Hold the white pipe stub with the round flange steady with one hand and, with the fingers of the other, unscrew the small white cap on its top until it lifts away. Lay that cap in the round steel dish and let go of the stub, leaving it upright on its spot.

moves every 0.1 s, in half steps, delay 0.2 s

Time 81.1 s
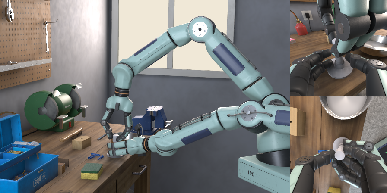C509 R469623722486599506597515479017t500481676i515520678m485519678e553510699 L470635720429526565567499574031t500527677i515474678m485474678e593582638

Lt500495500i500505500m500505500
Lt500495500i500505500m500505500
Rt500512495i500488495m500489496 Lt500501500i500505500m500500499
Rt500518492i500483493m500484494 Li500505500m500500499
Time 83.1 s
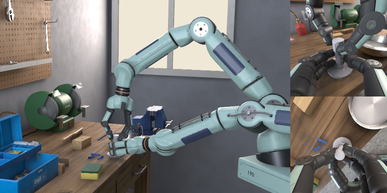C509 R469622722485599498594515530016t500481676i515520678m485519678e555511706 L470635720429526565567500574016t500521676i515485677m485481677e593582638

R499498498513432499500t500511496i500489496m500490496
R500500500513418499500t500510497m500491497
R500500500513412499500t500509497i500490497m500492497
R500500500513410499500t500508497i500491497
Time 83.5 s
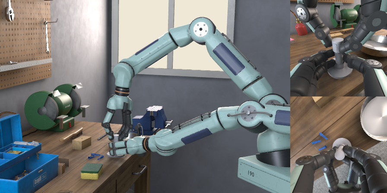C509 R469622721486599499572511569016t500481676i515520678m485519678e555511707 L470635720429526565567500574016t500521676i515484678m485481677e593582638

R500500500513410499500
R500500500515410499500e500508517
R499500503514410497500t500507498m500493498
R499500503512410498500i500492497
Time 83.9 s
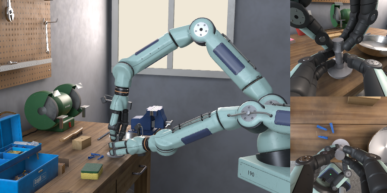C509 R469622721488599499516503599016t500481676i515520678m485519678e556512710 L470635720429526565567500574016t500520676i515484678m485481678e593583638

R499500503510410498500 Li500520491m500522491
R499500503510410498500m500493497
R499500503510410498500
R499500503510410498500
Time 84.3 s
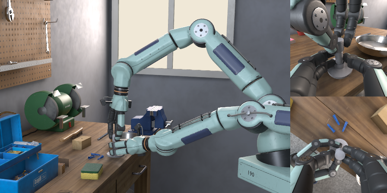C509 R470622721490600499453496588016t500481676i515519678m485519678e556514713 L470635720429526565567500574016t500520676i515484678m485481678e593583638

R498500501510408498500
R498502501510408498500
R496502501508410499500
R496502501508410499500e500510517
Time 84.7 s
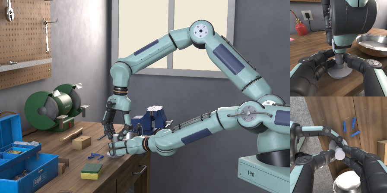C509 R470622722493600500409493540016t500481676i515519678m485519678e555515715 L470635720429526565567500574016t500520676i515484678m485481678e593583638

R496502501508412499500
R496500501506412498500
R496500500506414498500
R496502501506414498500
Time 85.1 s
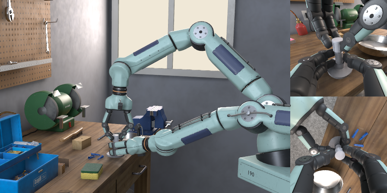C509 R470622722494600500403494478016t500480676i515519678m485519678e555517718 L470635720429526565567500574016t500520676i515484678m485481678e593583638

R496502501506414498500
R496502500504414499500
R496500500504414499500
R497500499503414497500e498514516
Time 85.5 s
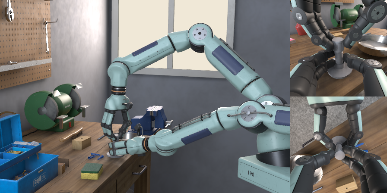C509 R470622722496600501434498425016t500480676i515519678m485518678e555519719 L470635720429526565567500574016t500520676i515484678m485481678e593583638

R497502499503414497500
R497502499501414497500
R497500499501414497500
R497502499501412497500
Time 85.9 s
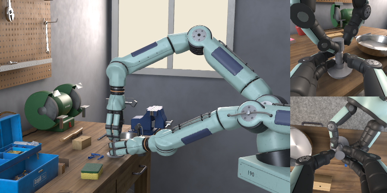C509 R469622722498600501490500401016t500480676i515519678m485518678e554521722 L470635720429526565567500574016t500520676i515484678m485481678e593582638

R497502499499414498500
R497500499499414498500
R497502497499420498500t500504499i500496499m500496499e498518518
R497502499500432500500t500501500i500499500m500499500
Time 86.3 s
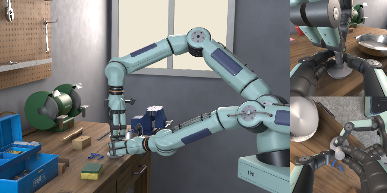C509 R469622722499600500550500413016t500480676i515519678m485518677e553523724 L470635720429526565567500574016t500520676i515484678m485481678e593582638

R499502498500452500500t500499500i500501500m500501500
R499502498500476500500
Rt500498500
Ri500501500m500501500
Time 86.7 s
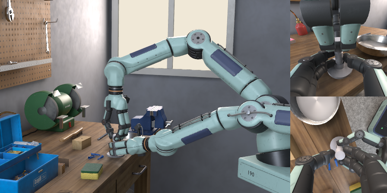C509 R468622722500600500577500436019t500479677i515521678m485520678e553525726 L470635720429526565567500574016t500520676i515484678m485481678e593582638

R500500500500500500500t500495500i500504500m500505500
Rt500493500i500507500m500509500
Ri500508500m500509500
R500500500500506500500i500504500m500504500
R502500499500524500500i500501500
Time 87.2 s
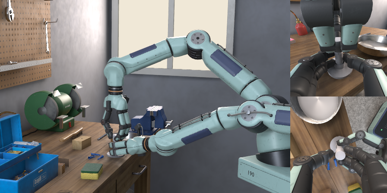C509 R468622722500600500578500437030t500473677i515526678m485525678e553526726 L471635720429526565567500574016t500520676i515484678m485481678e593582638

R502500499500548500500i500499500
R502498499500570500500
R502500499500584500500i500499500
R502500499500588500500e498496494 Lt500473487m500523490
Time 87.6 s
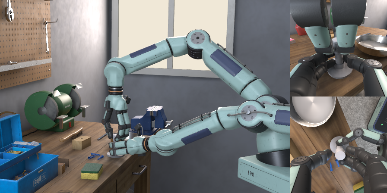C509 R469622722500600500560500420035t500471677i515528678m485528678e553524725 L471635720429526565567500574016t500520676i515484678m485481678e593582638

R502500499500590500500
R503500501500590500500
R502500499500590500500
R501498497500590500500
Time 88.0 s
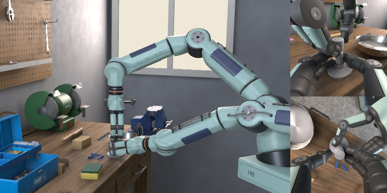C509 R469622722499600500501500400034t500471677i515528678m485528678e553523723 L471635720429526565567500574016t500520676i515484678m485481677e593582638

R502498499500590500500
R502498499500590500500
R502500499500590500500e498498494
R499500498500590500500
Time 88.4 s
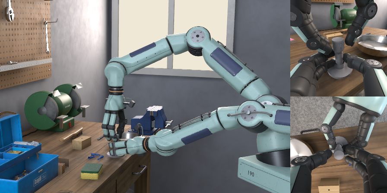C509 R469622722500600500440500420034t500471677i515528678m485528678e553521720 L471635720429526565567500574016t500520676i515484678m485481677e593582638

R501500497498590501500
R501498497498590501500
R502500499500590500500
R500500500500592500500
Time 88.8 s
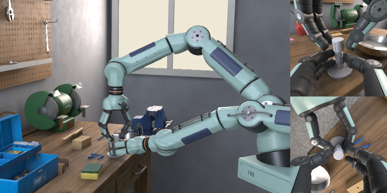C509 R469622722500600500404500473034t500471677i515528678m485528678e553520718 L470635720429526565567500574016t500520676i515484678m485481677e593582638

R499500498500592500500
R499498498500590500500
R499498498500590500500
R499500498500590500500e497498493
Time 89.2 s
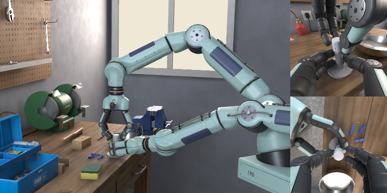C509 R469622722500600500407500538034t500471677i515528678m485528678e552519715 L471635720429526565567500574016t500520676i515484678m485481677e593582638

R499500498500590500500
R500500500500590500500
R497498499500590500500
R497498499500590500500
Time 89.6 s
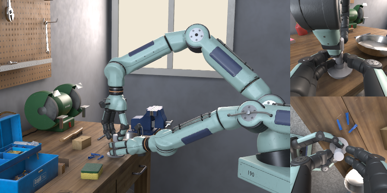C509 R469622722500600500449500586034t500471677i515528678m485528678e551518713 L471635720429526565567500574016t500520676i515484678m485481677e593582638

R500500500500590500500
R500502500500590500500
R499500498500590500500e496498491
R500500500500590500500
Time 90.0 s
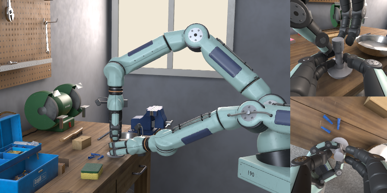C509 R469622721500600500512500599034t500471677i515528678m485528678e550518709 L470635720429526565567500574016t500520676i515484678m485481677e593582638

R499500503500590500500
R498500501500590500500
R497498499500590500500t500502500i500498500m500499500
R500498500500590500500t500505500i500495500m500496500
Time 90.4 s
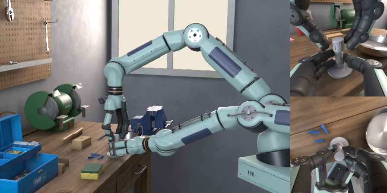C509 R469622722500600500570500571034t500471677i515528678m485528678e549517707 L471635720429526565567500574016t500520676i515484678m485481677e593582638

R501500502500586500500t500505500
R501500502500572500500t500505500i500495500m500496500e497500493
R500500500500554500500t500505500i500495500m500496500
R501500502500530500500t500505500i500495500m500496500
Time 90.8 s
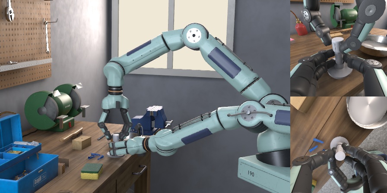C509 R468622722500600499599500516026t500476677i515523678m485525678e548517704 L471635720429526565567500574016t500520676i515484678m485481677e593582638

Rt500505500i500495500m500496500
Rt500501500i500499500m500501500
Rt500503499i500498499m500498500
R499500498t500506497i500495498m500496498
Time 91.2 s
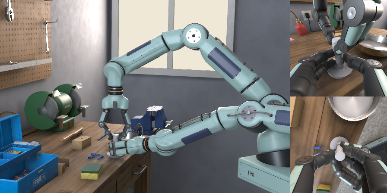C509 R468622722500600500600500498019t500480677i515520679m485522678e548517704 L470635720429526565567500574016t500520676i515484678m485481677e593582638

R499500498500486500500t500509496i500493497m500493498
R501500497500464500500t500508497
R501498497500440500500t500508497i500493497
R501498497500422500500i500493498
R499498498500412500500 L500500500
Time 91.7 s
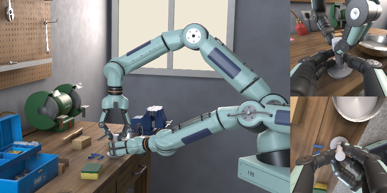C509 R468622722500600500599500515017t500481676i515519678m485521678e548517704 L470635720429526565567500574016t500520676i515484678m485481677e593582638

R502498499500410500500
R502498499500410500500
R502498499501410502500e508502521
R502498499501410502500
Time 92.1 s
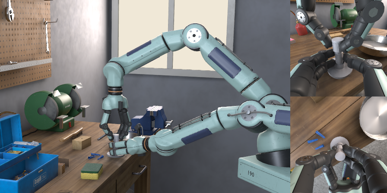C509 R469622721500600500571500570017t500481676i515519678m485521678e549517707 L471635720429526565567500574016t500520676i515484678m485481677e593582638

R502498499500410500500
R500498500500408500500
R500498500500408500500
R503498501500410500500
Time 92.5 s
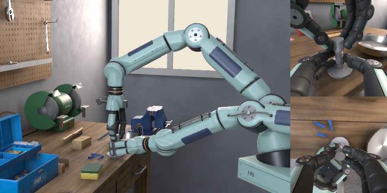C509 R469622721500600500514500599017t500481676i515519678m485521678e550518710 L471635720429526565567500574016t500520676i515484678m485481677e593582638

R501498502500410500500
R501498502500410500500
R501498502500410500500e505506519
R501498502500410500500
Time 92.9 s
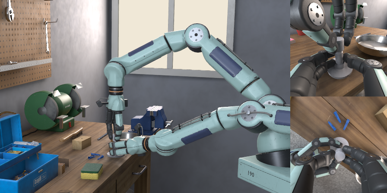C509 R469622721500600500451500587017t500481676i515519678m485520677e551518713 L470635720429526565567500574016t500520676i515484678m485481677e593582638

R499498503500410500500
R499498503500410500500
R499498503500410500500
R499498503498408501500
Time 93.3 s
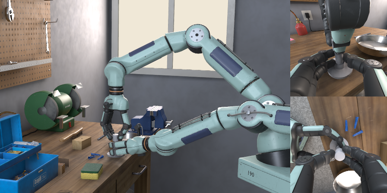C509 R470622721500600500408500539017t500480676i515518678m485520677e552520716 L470635720429526565567500574016t500520676i515484678m485481677e593582638

R499500503499408503500
R496500501501410502500
R496498501501410502500e502508516
R496498500500410500500
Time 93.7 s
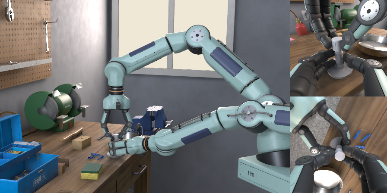C509 R470622722500600500403500475017t500480676i515519678m485520677e553520718 L470635720429526565567499574016t500520676i515484678m485481677e593582638

R496500501500410500500
R497500499500410500500
R497500499500410500500
R496500500500410500500
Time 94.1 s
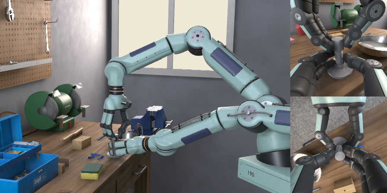C509 R469622722500600500438500421017t500480676i515519678m485520677e553522721 L470635720429526565567499574016t500520676i515484678m485481677e593582638

R496500500500410500500
R497498499498408501500e502510516
R497498499498408501500
R497500499500410500500
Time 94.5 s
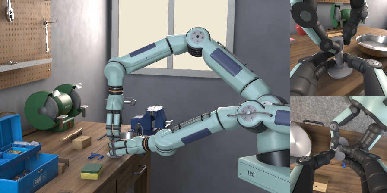C509 R469622722500600500499500400017t500480676i515519678m485520678e553523723 L470635720429526565567499574016t500520676i515484678m485481677e593582638

R497500497501410502500i500494498
R499500496500420500500t500504499i500497499m500498499
R499500498500436500500t500499500i500499500m500500501
R499500496500458500500i500501500m500501500
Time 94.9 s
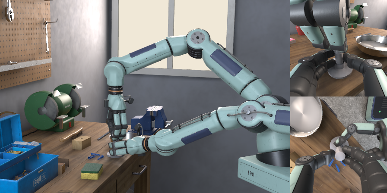C509 R469622722500600500560500420017t500481676i515519678m485521678e553525725 L470635720429526565567499574016t500520676i515484678m485481677e593582638

Rt500499500
R499500498t500499500i500501500m500501500
Rt500498500i500501500m500502500
Rt500494500i500506500m500506500
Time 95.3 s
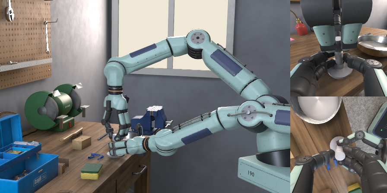C509 R469622722500600500578500437020t500479677i515521678m485522678e553525725 L470635720429526565567499574016t500520676i515484678m485481677e593582638

Rt500493500i500508500m500507500 Lt500474488m500524490
R500500500500508500500i500508499m500505500
R503500501500530500500i500503500m500501500e501502504
R503498501500552500500
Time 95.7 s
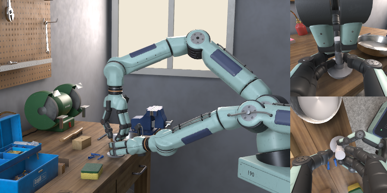C509 R468622722500600500576500435033t500472677i515528678m485528678e553525725 L471635720429526565567500574016t500520676i515484678m485481677e593582638

R503498501500572500500i500499500
R500498500500586500500
R502500499500590500500i500499500
R502500499500590500500
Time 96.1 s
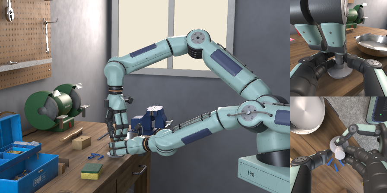C509 R469622722500600500537500407034t500471677i515528678m485527678e553524724 L471635720429526565567500574016t500520676i515484678m485481677e593582638

R502500499500590500500
R502500499500590500500
R502500499500590500500e500496496
R502498499500590500500
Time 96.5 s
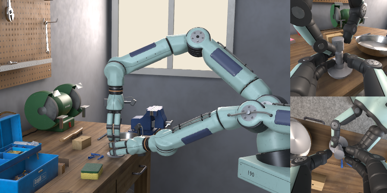C509 R469622722500600500473500404034t500471677i515528678m485527678e553522722 L471635720429526565567500574016t500520676i515484678m485481677e593582638

R502500499500590500500
R501500497500590500500
R501500497500590500500
R502500499500590500500
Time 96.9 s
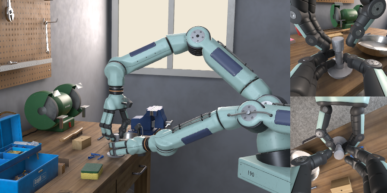C509 R469622722500600500420500440034t500471677i515528678m485527678e553521720 L471635720429526565567500574016t500520676i515484678m485481677e593582638

R501500497500590500500
R499498498500590500500
R499498498500590500500e500496494
R500498500500592500500
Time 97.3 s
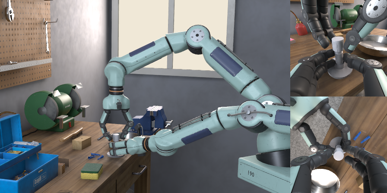C509 R469622722500600500400500500034t500471677i515528678m485527678e552520717 L471635720429526565567500574016t500520676i515484678m485481677e593582638

R500500500500590500500
R499500498500590500500
R499500496500590500500
R499498498500590500500
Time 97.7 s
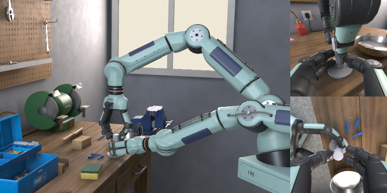C509 R469622721500600500421500561034t500471677i515528678m485527678e551519715 L470635720429526565567500574016t500520676i515484678m485481677e593582638

R499498498500590500500
R500500500500590500500
R500500500500590500500e499498492
R499500498500590500500
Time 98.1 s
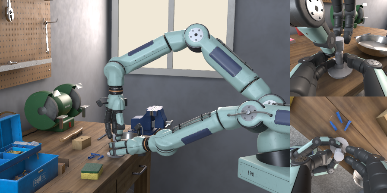C509 R469622721500600500475500597034t500471677i515528678m485527678e550518711 L471635720429526565567500574016t500520676i515484678m485481677e593582638

R498500501500590500500
R497498499500590500500
R500500500502590499500
R500500500500590500500
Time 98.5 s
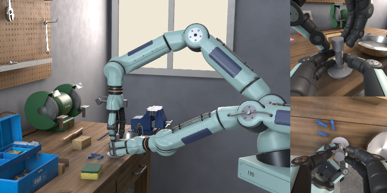C509 R469622721500600499539501592034t500471677i515528678m485527678e550518709 L471635720429526565567500574016t500520676i515484678m485481677e593582638

R500500500500590500500
R499498503500590500500t500503500i500497500m500497500e496498491
R498498501500590500500t500505500i500495500m500495500
R500500500500584500500t500505500
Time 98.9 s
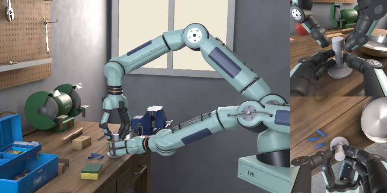C509 R469622721500600499587500550033t500472677i515527678m485527678e549517706 L471635720429526565567500574016t500520676i515484678m485481677e593582638

R500500500502570499500t500505500i500495500m500495500
R500500500502550499500t500505500i500495500m500495500
R500500500500524500500t500505500i500495500m500495500
Rt500505500i500499500m500501500
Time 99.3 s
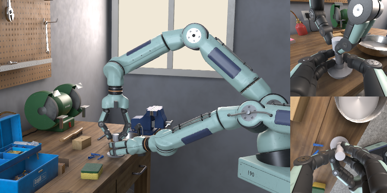C509 R468622722500600500600500501021t500478677i515521678m485522678e548517703 L470635720429526565567500574016t500520676i515484678m485481677e593582638

R500500500500500500500t500501499i500499499m500498499
Rt500504498i500496498m500495498
R500500500500498500500t500507497i500493498m500492498
R500498500500482500500t500508497i500493498m500492498
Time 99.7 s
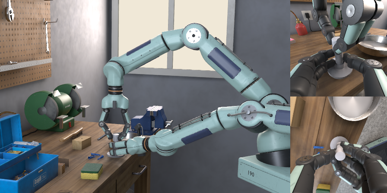C509 R468622722500600500600500498019t500480676i515521678m485521678e548517703 L470635720429526565567500574016t500520676i515484678m485481677e593582638

R499498498500460500500
R499498498500436500500t500508497
R502498499500418500500
R502498499500412500500e509502522
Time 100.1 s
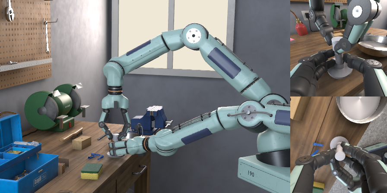C509 R468622721500600500597500524017t500481676i515520678m485520678e548517704 L470635720429526565567499574016t500520676i515484678m485481677e593582638

R502498499501410502500
R500498500501410502500
R502498499500410500500
R502498499500410500500
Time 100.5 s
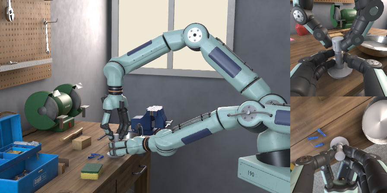C509 R469622721500600500563500578017t500480676i515519678m485520678e550517708 L470635721429526565567500574016t500521676i515484678m485481677e593582638

R500498500500410500500
R500498500500410500500
R500498500500408500500
R503498501500408500500
